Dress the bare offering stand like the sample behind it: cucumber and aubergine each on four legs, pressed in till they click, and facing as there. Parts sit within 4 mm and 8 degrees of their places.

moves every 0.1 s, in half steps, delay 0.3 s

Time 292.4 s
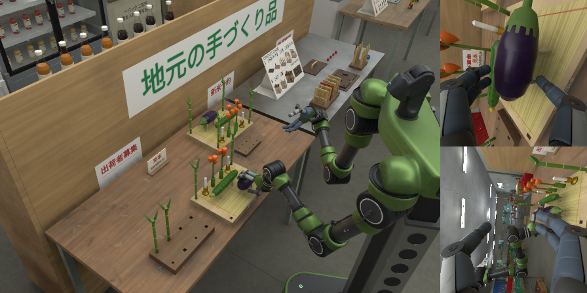C540 R589763620415503447492598518075t500453645i512545647m488545647e643798568 L538815566437557553553581476075t500547645i512454647m488455647e608793470

L481458429518486499500t500487500i500512500m500512500
L433466412530476499500t500488500i500512500m500512500
L401474406540472497500t500488500i500512500m500512500
L386482400546470494500t500488500i500512500m500512500
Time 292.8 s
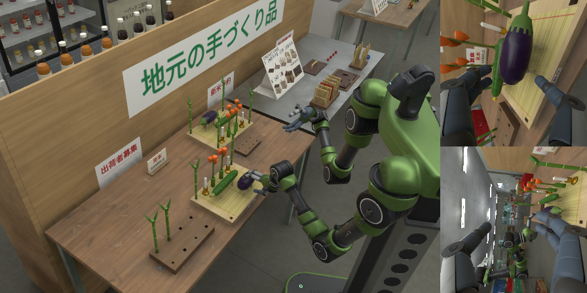C540 R589763620415503447492598518075t500453645i512545647m488545647e643798568 L543808557436555554554582481063t500540645i512460647m488460647e613796463

L382482398552472492500t500488500i500513500m500512500
L384482394556472488500t500498500i500503500m500502500
L386478392562474488500t500493498i500507498m500506498
L386478390566474486500t500499500i500502500m500501500
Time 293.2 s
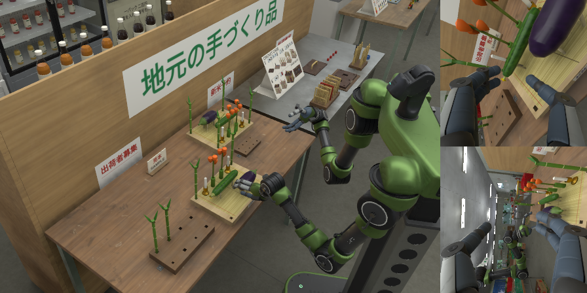C540 R589763619415503447492598518075t500453645i512545647m488545647e643798569 L528804543430546554558582506038t500527645i512472647m488472647e613798456

L386478390572476485500t500492498i500507498m500507498
L386478390574474485500t500499501i500501501m500501501
L386480390576474487500t500498500i500503500m500502500
L388486392574472487500t500493498i500507499m500506499
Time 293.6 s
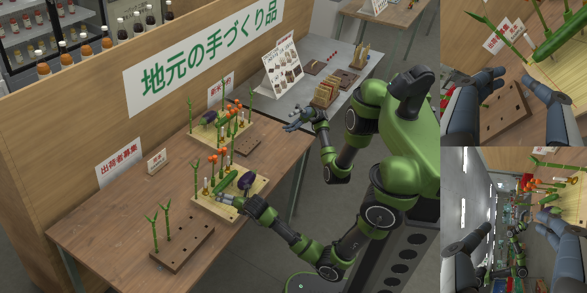C540 R589763620415503447492598518075t500453645i512545647m488545647e643798569 L508801526425532557561568542027t500522645i512479646m488477646e612798449

L388496392572470487500t500501500i500499500m500501500
L390506396566468486500t500503501
L392516400560468486500i500496501
L401522424548472486500
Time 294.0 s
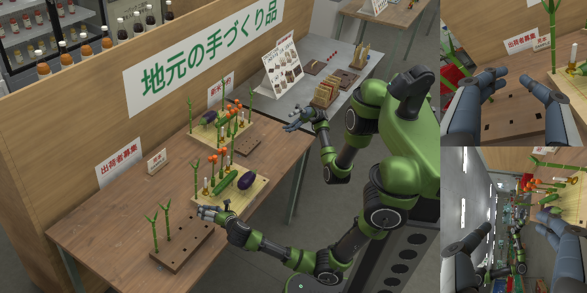C540 R589763620415503447492598518075t500453645i512545647m488545647e643798569 L485798506417513554555533577016t500516644i512484646m488483645e605798444

L410520455534480489500
L420512489518488493500
L428504511
L447498518
